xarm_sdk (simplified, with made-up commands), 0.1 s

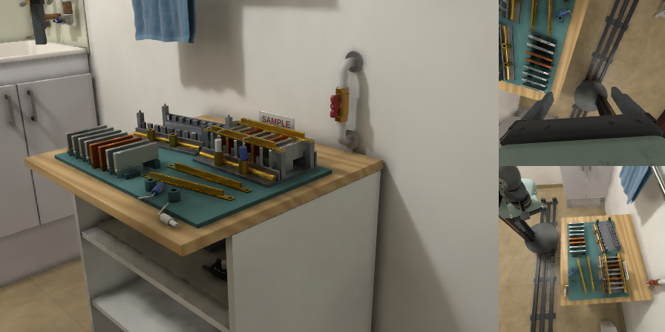R 285 -344 297, -1 -5 -100, -89 -45 3, 110. Base. Camera -59 -1366 400, 62 71 -34, 75 -66 -2
arm.set_servo_cartesian([284.9, -344.0, 297.0, 178.0, -2.1, -63.1])
arm.set_gripper_position(850)
base.move(0.0, 0.0, 0.0)

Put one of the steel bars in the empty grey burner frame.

arm.set_servo_cartesian([287.8, -343.0, 295.5, 178.0, -2.9, -62.8])
